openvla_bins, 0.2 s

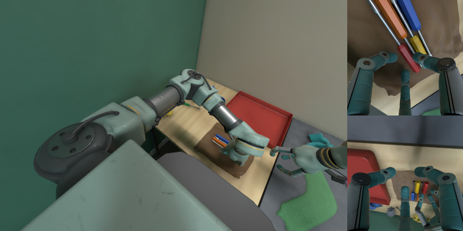R 452 187 493, -9 37 92, -96 23 -18, 40, tips 0 -28 146, 24 14 147, -24 14 147. L 286 186 566, 20 44 87, 65 -73 22, 33, tips 0 25 147, 21 -12 147, -21 -12 146. Base. Camera 590, 0 -64 -77

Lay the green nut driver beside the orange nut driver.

128 128 128 128 128 128 72 128 128 128 128 128 128 128 128 128 122 117 127 128 126 127 61 128 128 128 128 128 128 128 128 128 128 128 128
